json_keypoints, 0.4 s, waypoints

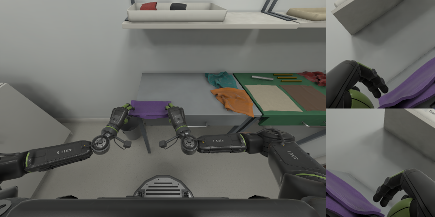R 473 -29 807, 74 22 -64, 61 18 77, 22, tips 15 29 124, 24 65 125, 7 65 125, -10 40 66, -21 39 59. L 473 179 802, 74 -21 -64, -62 18 -77, 23, tips 15 -28 124, 24 -66 125, 6 -66 125, -10 -41 64, -22 -39 59. Base. Head 0 50. Camera 98 1 1281, 64 0 -77, 0 -100 0
{"right": {"points": [383.9, -54.8, 883.2, 459.8, -32.4, 790.6, 485.3, -25.2, 822.6], "thumb": [14.9, 28.6, 124.0], "index": [23.7, 65.1, 124.8], "middle": [6.6, 65.3, 124.9], "ring": [-9.9, 39.9, 66.0], "little": [-21.2, 38.6, 59.0]}, "left": {"points": [384.7, 203.4, 879.0, 460.2, 182.4, 785.7, 486.6, 174.7, 818.6], "thumb": [14.6, -27.8, 124.0], "index": [24.0, -65.8, 125.3], "middle": [6.2, -65.6, 125.2], "ring": [-10.0, -41.1, 64.4], "little": [-21.5, -39.5, 58.8]}, "base": [0.0, 0.0, 0.000], "head": [0.000, 0.870]}

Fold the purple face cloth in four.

{"right": {"points": [370.9, -55.9, 889.1, 442.7, -35.1, 791.4, 475.8, -25.5, 832.6], "thumb": [14.9, 22.7, 124.0], "index": [23.5, 72.0, 125.4], "middle": [6.6, 71.0, 124.9], "ring": [-9.9, 40.2, 66.0], "little": [-21.2, 38.6, 60.0]}, "left": {"points": [372.0, 204.6, 884.9, 443.5, 184.4, 787.1, 476.5, 174.9, 827.4], "thumb": [15.0, -22.1, 124.1], "index": [24.0, -71.5, 125.3], "middle": [6.5, -72.0, 125.3], "ring": [-10.0, -40.1, 66.0], "little": [-21.3, -39.5, 58.9]}, "base": [0.0, 0.1, 0.000]}
